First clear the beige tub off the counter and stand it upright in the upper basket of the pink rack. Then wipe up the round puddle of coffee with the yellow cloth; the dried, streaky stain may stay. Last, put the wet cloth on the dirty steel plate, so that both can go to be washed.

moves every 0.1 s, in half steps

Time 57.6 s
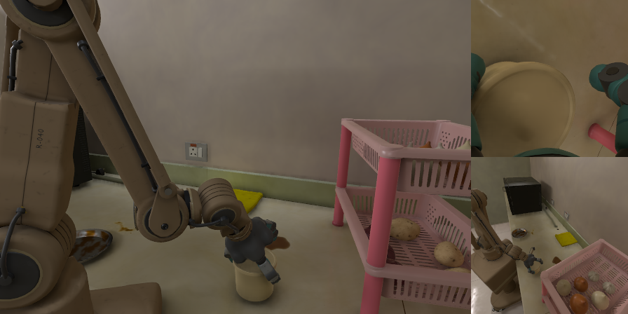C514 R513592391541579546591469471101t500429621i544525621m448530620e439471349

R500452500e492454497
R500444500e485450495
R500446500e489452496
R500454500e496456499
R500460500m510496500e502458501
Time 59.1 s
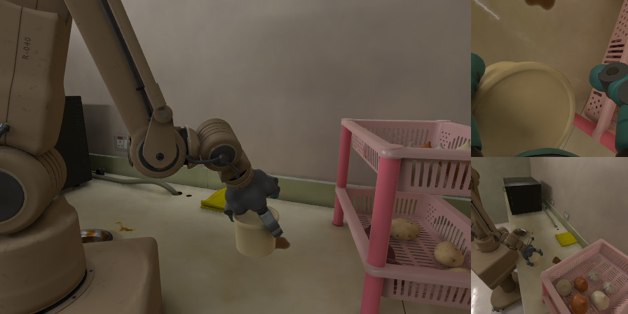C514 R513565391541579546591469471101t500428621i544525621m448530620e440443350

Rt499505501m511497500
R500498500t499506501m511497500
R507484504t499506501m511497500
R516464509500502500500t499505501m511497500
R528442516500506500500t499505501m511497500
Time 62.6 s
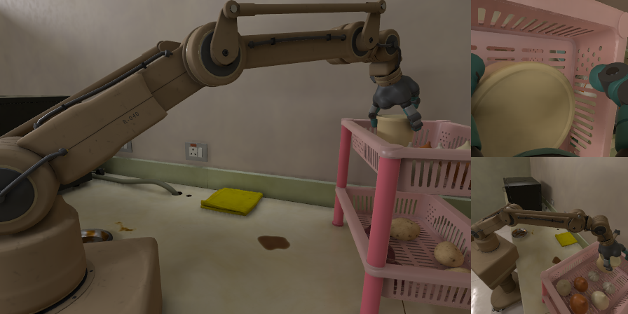C514 R615519442555579528574469441101t500428621i544525621m448530620e488485378

R500530500t499506502m511499500
R500526500t499506501m511499500
R498522499t499506501m511499500
R498514499t499506501m512499500
Rt499505502m512499500
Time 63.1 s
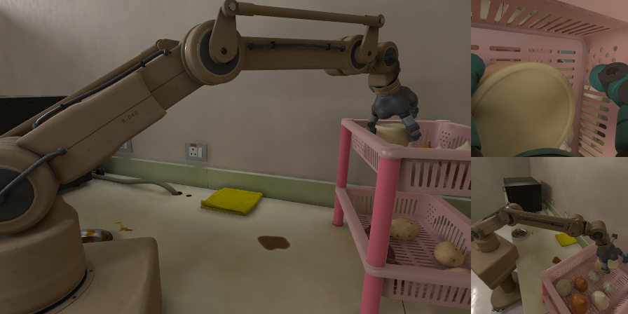C514 R615524442555579528574469441100t500428620i544525621m449530620e487484377

Rt499505502m512499500
Rt499506502m512499500
Rt499506501m512499500
R500504500t499506501m511499500
R500506500t499506501m511500500
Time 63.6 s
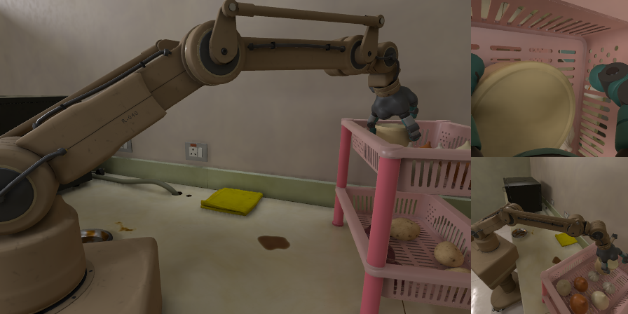C514 R615524442555579528574469441100t500428620i544525621m449529620e488485378

R500508500t499506501m511499500
Rt499505501m511500500
R502506501t499505501m511500500
Rt499505502m511500501
Rt499505502m509498501
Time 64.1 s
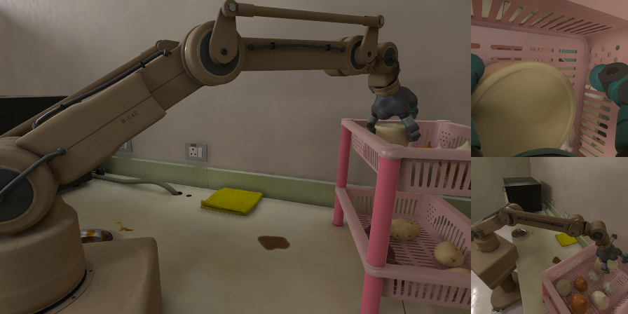C514 R614525441555579527574469441100t500428620i544525621m450529620e488485378

R502502501t499502501m504500500
R502500501t500499500i501500500m499500500
R502498501i501501500
Rt500499500i502501500m499500500
Ri502501500
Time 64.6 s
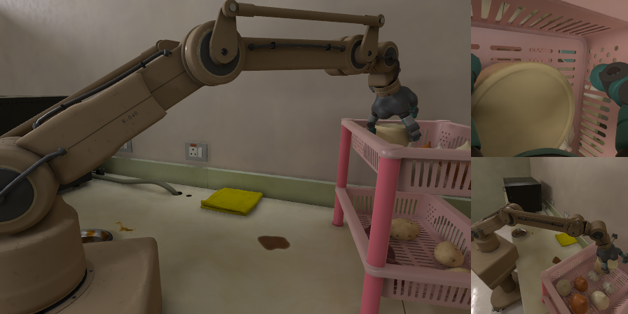C514 R615524442555579528574469441104t500425620i545526621m447530620e488485378

Rt500499500i503502500m499501500
Rt500495500i507504499m493504500
Rt500494500i512507499m486508499
Rt500495499i516509499m483510498
Rt500497499i517510499m488507499
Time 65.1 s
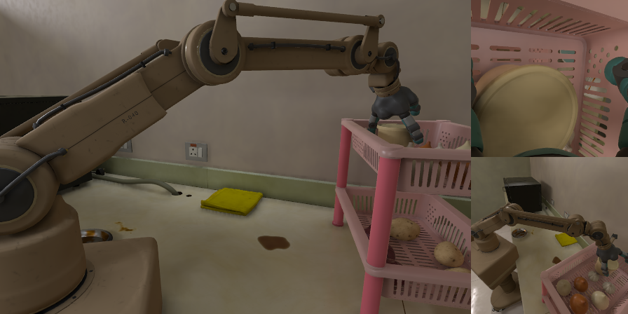C514 R615524442555579528574469441130t500419619i558533620m432539619e488485377

Rt500499500i514508499m496503500
Rt500501501
R496486499
R493468496t500502501m502499501
R487450494t500502501m502499501
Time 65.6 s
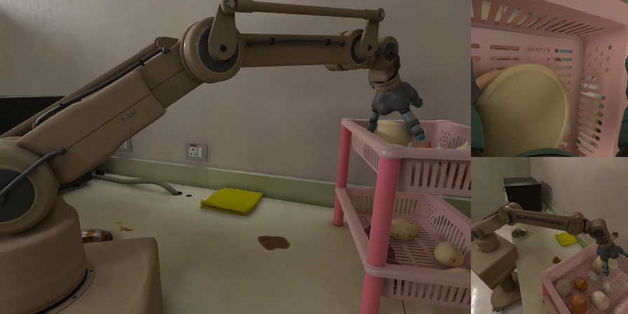C514 R614520441555579528574469441133t500419620i569540619m430540619e487483377

R480440489t500502500
R471434486m502499501
R461432485i499499500
R453446497500498500500t500499500i496498500m500500499
R444466517500494500500i493496500m499500500
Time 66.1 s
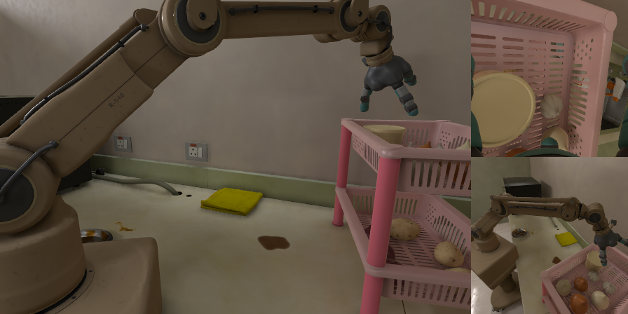C514 R605505439555579528575469442133t500420620i566538620m432539620e480473374

R432484540499490502500t500499500i491495500
R420492556499488502500i491495500
R411498563499486502500i491495500
R409504564500486500500i490494500
R408512566499484502500t500501500i497498500
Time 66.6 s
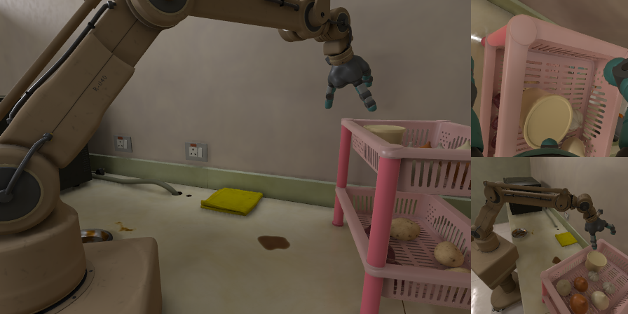C514 R583505454551579534581469451127t500420620i553531620m431540620e466461374

R411522565499484502500t500505502i497498501m506497503
R415534564499484502500t500502500i499500500m501499500
R416544563499484502500t500504499i497498499m503498499
R416550561499486502500t500506499i497498499m505497498
R417552559499486502500t500509499i496498499m507496498
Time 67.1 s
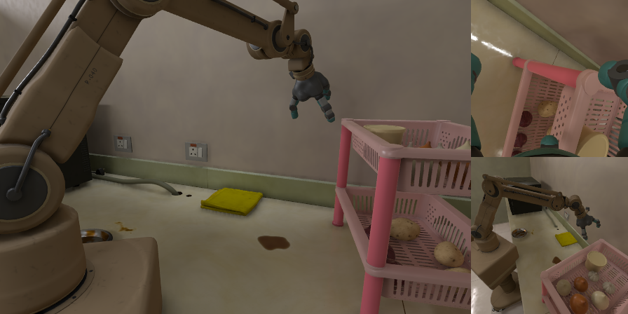C514 R561515471545580540587469462115t500427620i550529619m437536620e457457377

R420554558497484501500t500510500i498499500m508495499
R422554558497484501500t500511499m509495499
R422554558499484502500t500511500m509495500
R420554558499486502500t500502500i498499500m501499500
R420554558499486502500t500504501i494496500m506497501
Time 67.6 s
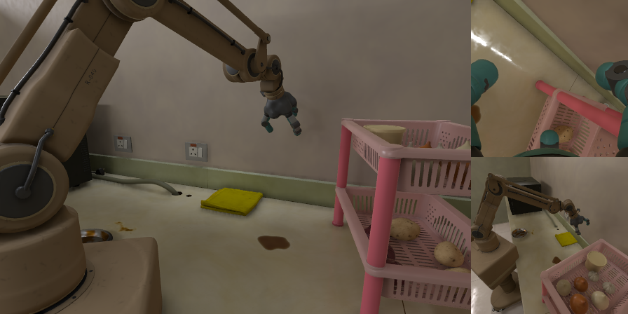C514 R540529486539580545592469475098t500439620i548528619m447531620e452457382

R420554558499484502500t500502500i499500500m502499500
R420554558499484502500t500504500m504498500
R420554558499484502500t500504499m503498499
R419554559499486502500t500502500i498499500m504498500
R420554558499486502500i501501500m501500500
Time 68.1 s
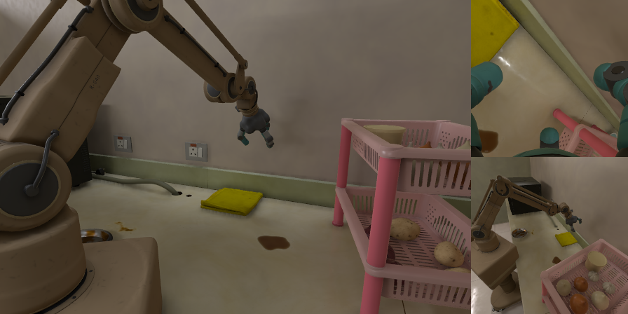C514 R519544502532581549595470487090t500444620i546527619m452528619e449460390

R420554558499484502500t500501500m501500500
R420554558499484502500
R422552556499486502500
R428548552499486502500
R442536540499488502500
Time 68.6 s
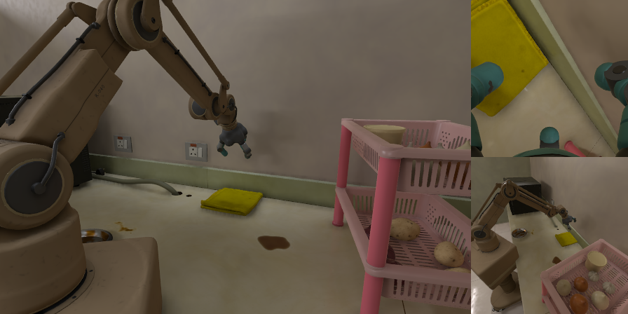C514 R499558516525582552596471500090t500444619i548527619m452528619e445467400

R461526529499492502500
R478514516
hold
hold
hold
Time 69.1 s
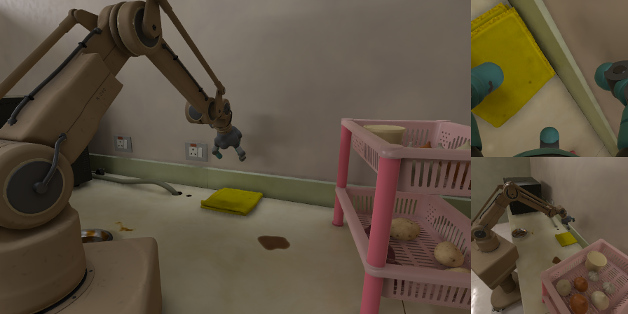C514 R495560519523582553596472502090t500445619i548527619m452528619e444469403

hold
hold
R500502500
R500510500e500512500
R500522500e500524500
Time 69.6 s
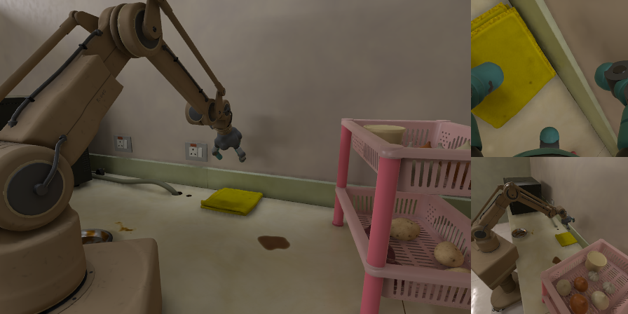C514 R495562519523582553596472502090t500445619i548528619m452528619e445470403

R500536500e500538500
R501548498e501546503
R501556498e501552503
R500552500e501550503
R498546499e500546500
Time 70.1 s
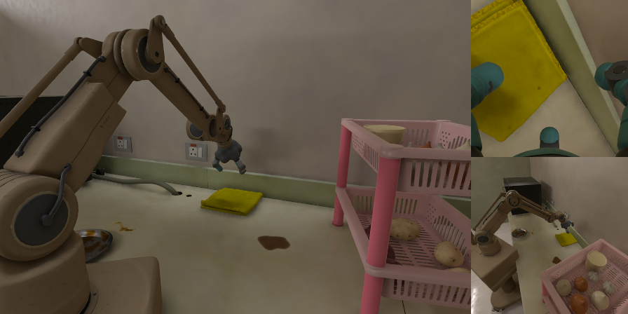C514 R495575519523582553596472502090t500445619i548528619m452528619e445482404

R498544499e500544500
R500540500e500542500
R500540500e500542500
R501544498e500544500
R501542498e500544500
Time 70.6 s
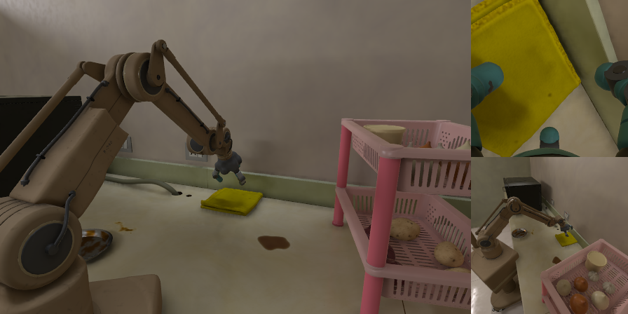C514 R495586519523582553596472502090t500445619i548528619m452528619e445493404

R500536500e499542497
R500522500e497530495
hold
hold
hold
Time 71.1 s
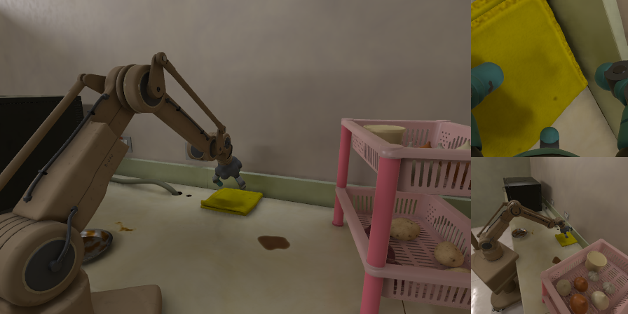C514 R495590519523582553596472502090t500445619i548528619m452528619e444499403

hold
hold
R501520503
R502540507
R504554512
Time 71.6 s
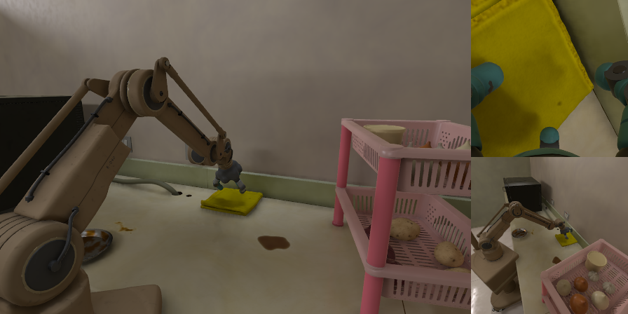C514 R495596520523582553596472502090t500445619i548528619m452528619e445501405

R505554510
R503546505
R501538503
R500530500
R500526500
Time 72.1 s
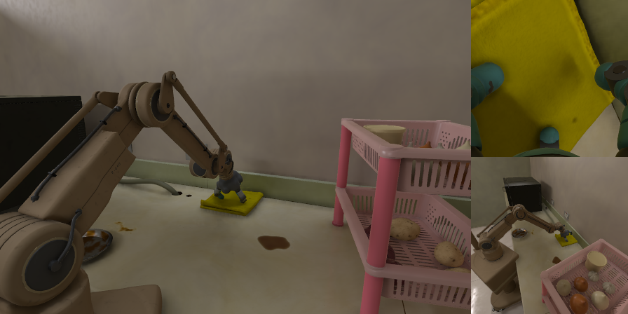C514 R496606521523582553596471502089t500445619i548528619m453527619e447508410

R500516500
hold
R501512503m498501501
Rt500498501
Rt500500501i499499500m500500501
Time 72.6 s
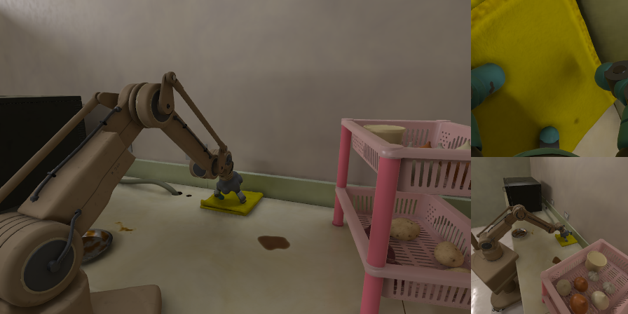C514 R496606521523582552596472502088t500446619i548528619m453527619e448508410

R502510501
R500508500t500502500i498499500m501499500
Rt500501500
R500508500t500510498i488493498m512493498
R500510500t500519496i476486493m524486493
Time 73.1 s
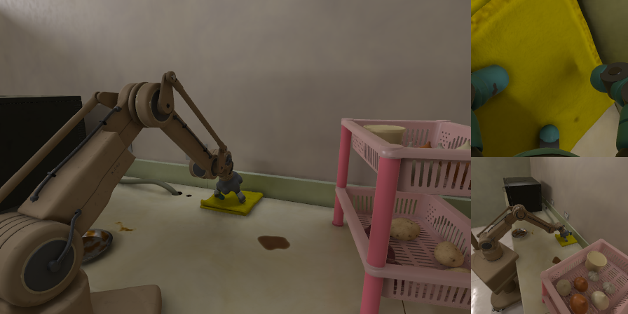C514 R496606520523582552596472503075t500452619i541524619m459523618e447508410

R500510500t500527491i468482485m532482485
R500506500t500523492i474485486m526485486
R499502497t500513496i487492494m514492494
R499502496t500503502i499500504m502499504
Rt500499503i504502506m497502505
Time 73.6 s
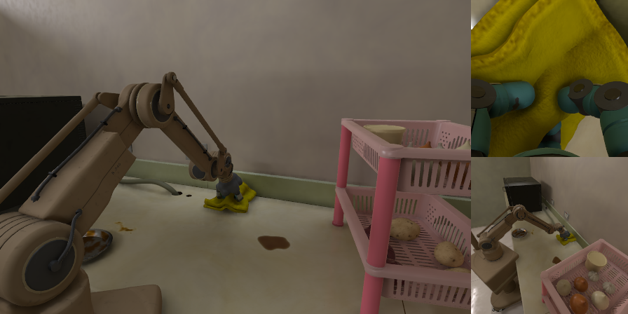C514 R496608520523582553596472502024t500474614i518510612m482510612e447508410

R499500497t500496503i507504506m494503505
R499500497t500494504i509505506m491505506
R499502497t500491504i512507505m488507505
R499504497t500494504i508504504m491505505
R499504497t500495503m492505504
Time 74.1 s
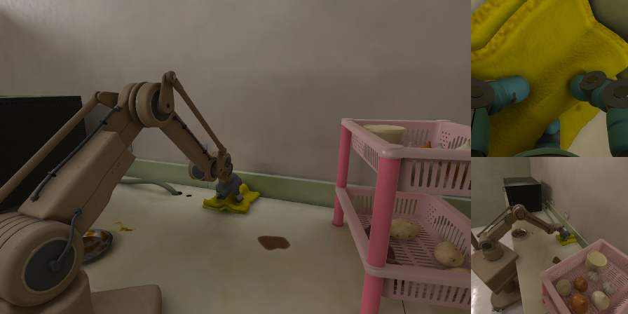C514 R495608519523582553596472502043t500468618i529517619m474515618e447508410

R499506497t500497502i500500501m496502503
Rt500501500i497498499m501499500
R499508497t500509496i487492493m511494494
Rt500516491i478487485m520488486
R499506497t500519488i476486479m523487480
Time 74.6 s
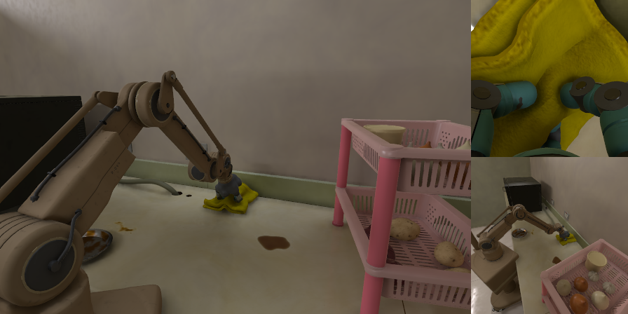C514 R495608519523582553596472502019t500478614i516509613m483510613e447508410

Rt500514491i482490485m518490485
R499502497t500511494i487493490
R499504497i488493490
R499504497t500511493i487493488m515491486
Rt500512492i487492487
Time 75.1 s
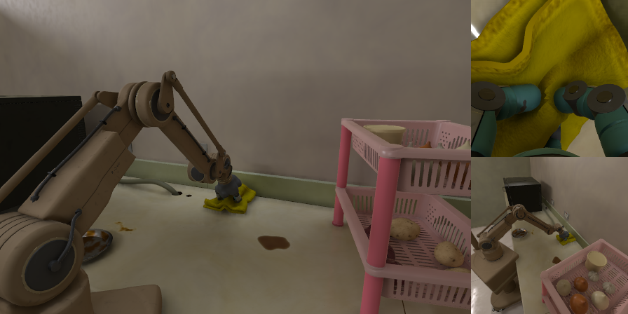C514 R495609518523582553596472502015t500480614i514508612m485509613e447508410

R499504497m516491485
R499504497
R499504497
Rt500512492i486492487
R499504497m516491485
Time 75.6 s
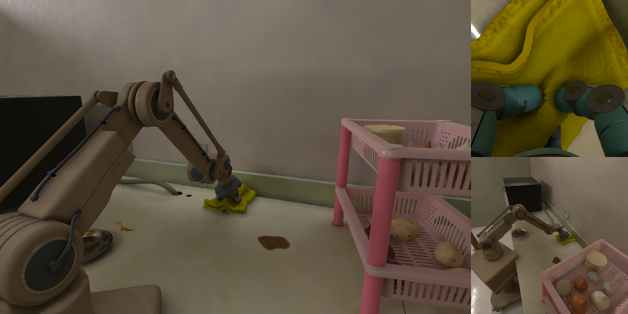C514 R494609518523582553596472502014t500480614i513508613m485509614e447508410

hold
Rt500513491m517490484
Ri486492485
hold
hold
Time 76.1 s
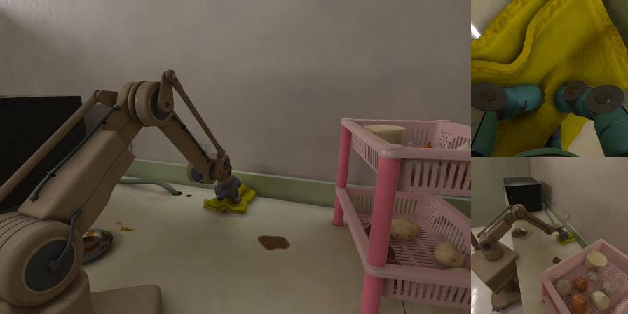C514 R494609517523582553596472502014t500480615i513508613m485509614e447507410

R501486498500502500500
R501468496500506500500
R506452487500510500500
R512440477500512500500i485492485
R521428463500516500500
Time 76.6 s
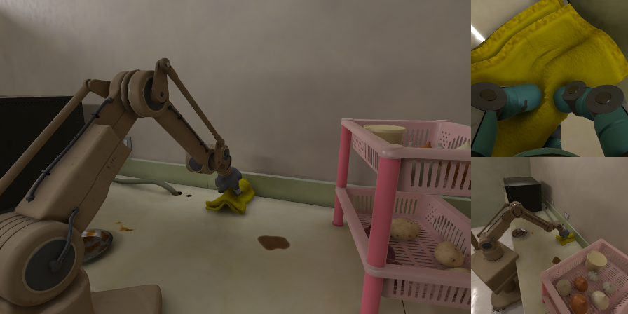C514 R496598514527582551596472495014t500480615i513508613m485509614e445502405

R528424448500518500500m517490483
R535436432501520498500t500514491
R541454421501522498500
R546476414500522500500m518490482
R549494409500520500500t500514490i485491484
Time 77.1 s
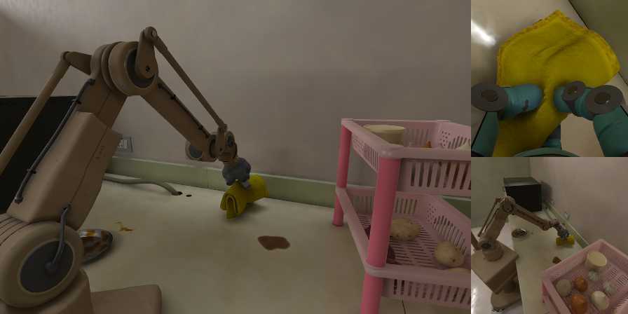C514 R506586495535582545593472478014t500481615i513507613m485509615e444490392

R550504407500520500500
R549506409498520499500m519489481
R545506416498518499500
R540504425500516500500t500514490
R530502442500512500500
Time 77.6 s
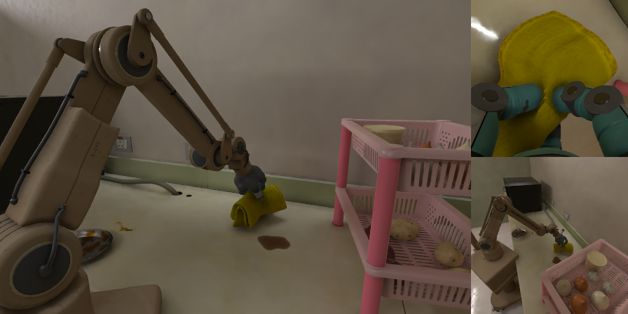C514 R518588473542582539589472464013t500481615i512507614m485509615e446485383

R519502462500510500500
R510502482
R502500494
hold
hold
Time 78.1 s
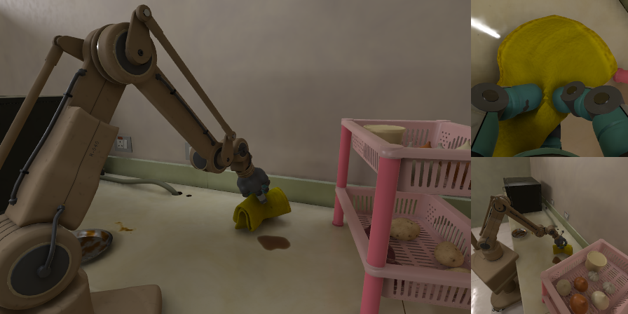C514 R520588470543582538588471462013t500481615i512507614m485509615e446484381

hold
hold
hold
hold
hold
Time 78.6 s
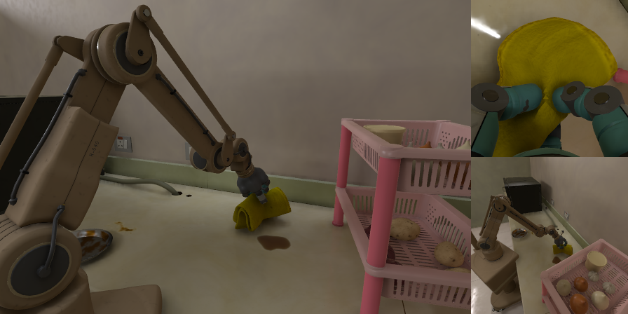C514 R520588470543582538588471462013t500481615i512507614m485509615e446484381

hold
hold
hold
hold
hold
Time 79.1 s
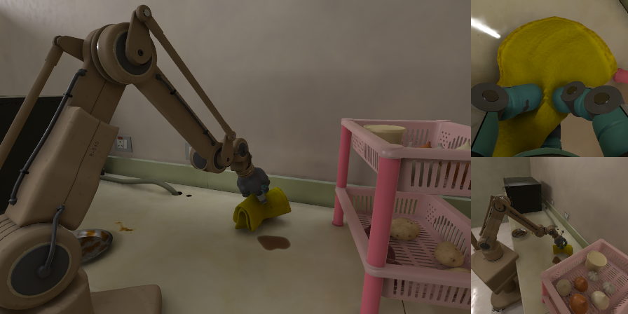C514 R520588470543582538588471462013t500481615i512507614m485509615e446484381

hold
hold
hold
hold
hold
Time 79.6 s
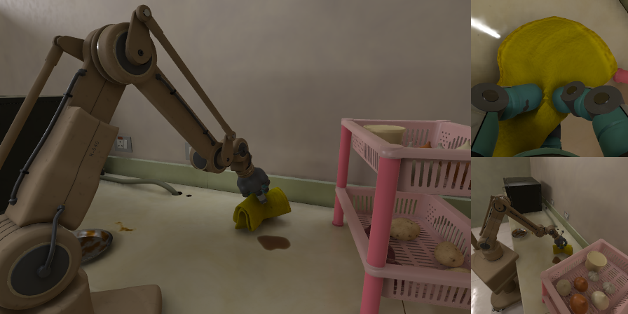C514 R520588470543582538588471462013t500481615i512507614m485509615e446484381

hold
hold
hold
R506518489
R511538480
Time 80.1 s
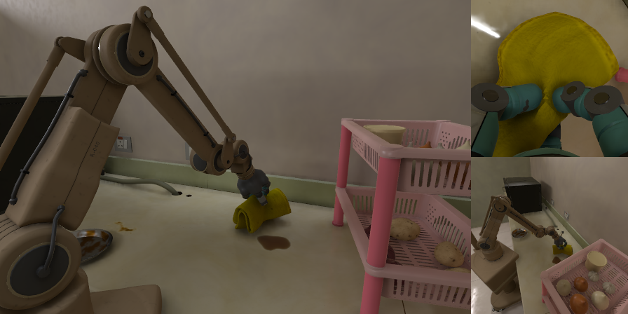C514 R520591468543582538588471462013t500481615i512507614m485509615e447484382

R518558470
R520568466
R517564468
R515552469
R517536461
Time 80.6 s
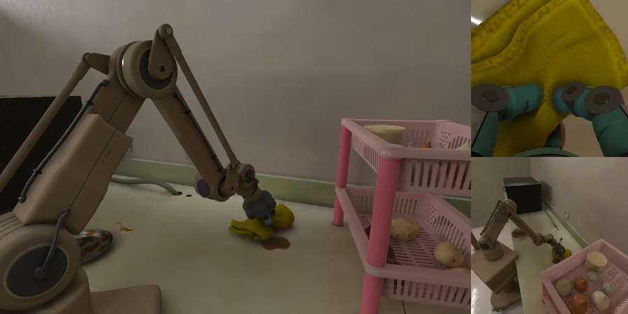C514 R525606460543582538588471462013t500482615i512507614m485509615e455490386

R522522453t500514490
R528512442i485491484
R534508436
R537508434
R537508432
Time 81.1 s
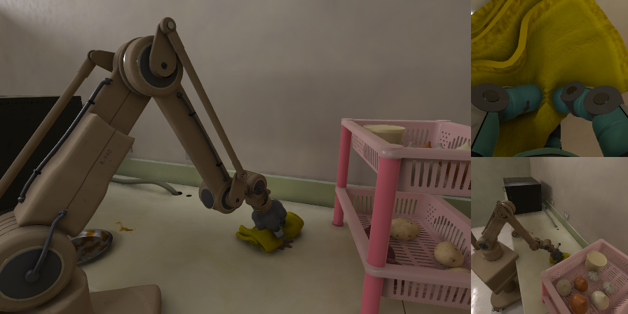C514 R532607445543582539588472462012t500482615i512507614m485509615e459490381

R537508432
R537508432
R535508434
R530508434
R511508442
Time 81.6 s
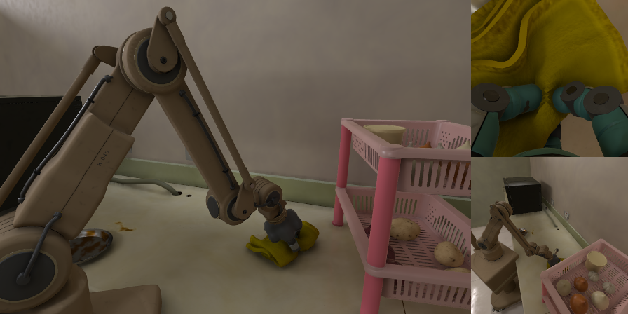C514 R539607429543582539588472461013t500482615i512507614m485509615e463488373

R488506454
R469506479
R458506505
R459508535
R462508557
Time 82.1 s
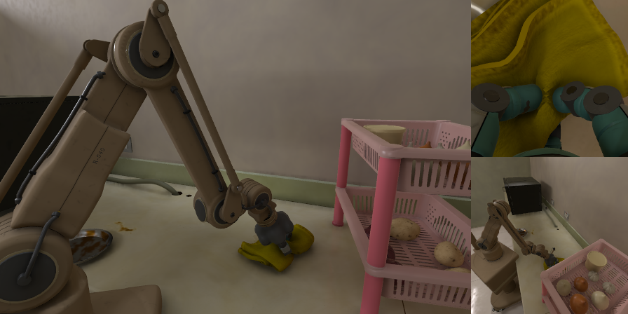C514 R531607428543582538588472461012t500482615i512507614m485509615e460486372

R466506571
R467504573
R467506573
R466506571
R466504569
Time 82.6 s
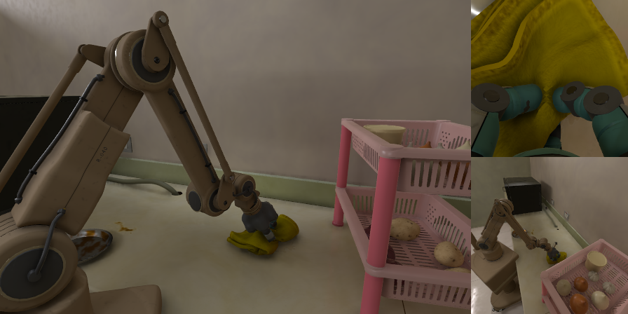C514 R523607445543582538588471462012t500482615i512507614m485509615e456487380

R466498564
R462484551
R457464534i485491483
R445438520t500514489m520489480
R436422515
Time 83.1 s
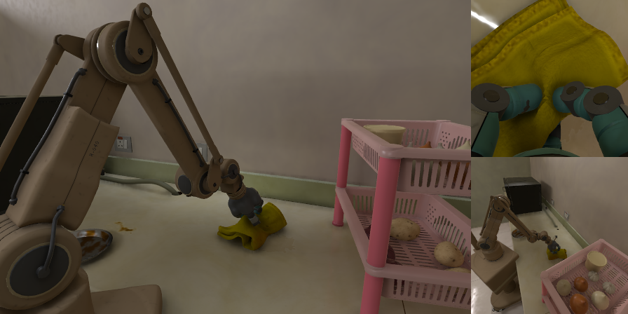C514 R511598455543582537588472462013t500482615i512507614m485509616e447484380

R436420515
R443426513
R457444509
R468462506
R484480505
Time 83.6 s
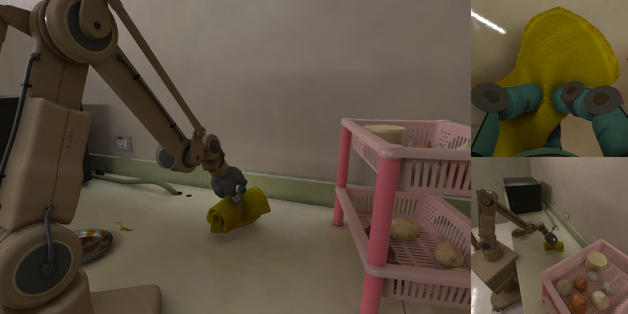C514 R499583458543582538588472462013t500482615i512507614m485509616e434476369

hold
hold
hold
hold
hold
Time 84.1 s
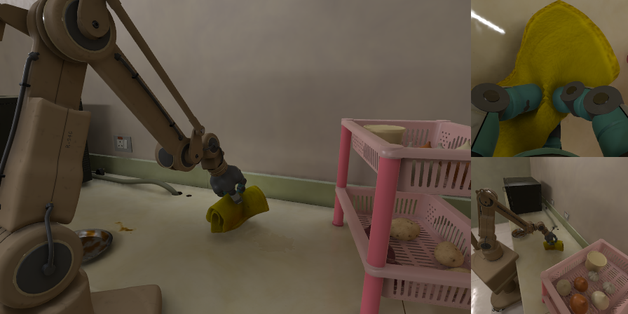C514 R499583458543582538588472462013t500482615i512507614m485509616e434475368

hold
hold
hold
hold
hold
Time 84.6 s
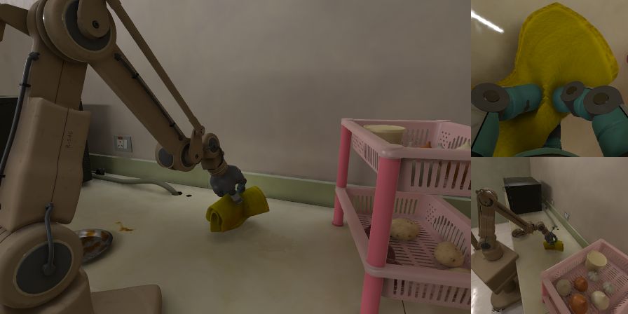C514 R499583458543582538588472462013t500482615i512507614m485509616e434475368

hold
hold
hold
hold
hold
